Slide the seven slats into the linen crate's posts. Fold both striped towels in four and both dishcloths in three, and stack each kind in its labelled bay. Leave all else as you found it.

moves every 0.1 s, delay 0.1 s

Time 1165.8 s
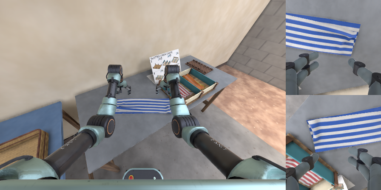C548 R540639380497599515400495508062t500460646i512539646m488539647e548605295 L462640380503599515400504493062t500540645i512461646m488461647e454605295 E500548

R491492501499481497500 L508492501499519502500
R491492502500481498500 L508493501499519503500
R491492502500481498500 L508492502500519503500
R493493501500481498500 L508492501501519502500
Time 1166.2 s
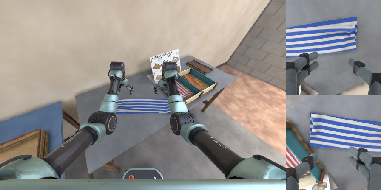C548 R537636381496599513402499479062t500460646i512539646m488539647e546602297 L466636381503599513402501521062t500540645i512461646m488461647e456601297 E500548

R492493500500481498500 L508492501501519501500
R492492500501481498500 L508492501500519502500
R491492501501481498500 L508493501500519502500
R492493501500481498500 L508493500500519502500
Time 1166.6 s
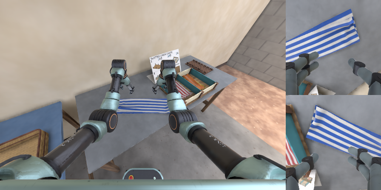C548 R533634381496599513412502453062t500460646i512539646m488539647e544600298 L469633382504599512412498547062t500540645i512461646m488461647e457599299 E500548

R492493501500480498500 L509493500500520502500
R492493501500481498500 L509493500500519502500
R492493500500481498500 L509493501500519502500
R491493500500481498500 L508492501501519502500
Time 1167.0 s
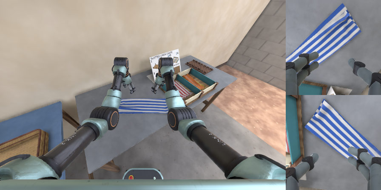C548 R530631382495599511429504430062t500460646i512539646m488539647e543597300 L473631382505599511429496570062t500540645i512461646m488461647e459596300 E500548

R491493500500481498500 L508494500500519502500
R492493500500481499500 L508494500500519501500
R492493501500481499500 L508493500500519501500
R492494501500481498500 L508494500500519502500
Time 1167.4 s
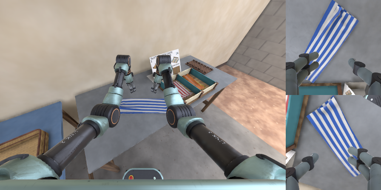C548 R526628383494599510452506413062t500460646i512539646m488539647e541593301 L476628383505599510452494587062t500540645i512461646m488461647e461592302 E500548

R492494500500480498500 L509493500500520502500
R492494500500481499500 L508494500500519501500
R491494500500481499500 L508494500500519501500
R492495500500484499500 L507495500500517501500
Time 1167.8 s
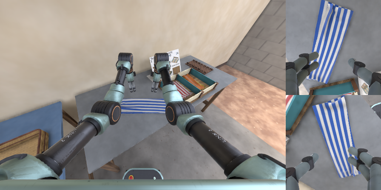C548 R523626383494600508479506402062t500460646i512539646m488539647e540590303 L480626383506600508479494598062t500540645i512461646m488461647e462589303 E500548

R494495499500486499500 L506496499500514501500
R496497499500490499500 L504496499500510501500
R498497499501493499500 L503497499500507501500
R499498499
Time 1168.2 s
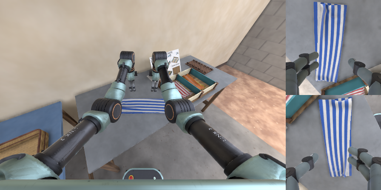C548 R520625383495600506497506400062t500460646i512539646m488539647e538587304 L482624384505600506498494600062t500540645i512461646m488461647e463586304 E500548

R500499499500499500500
hold
R500499499
hold
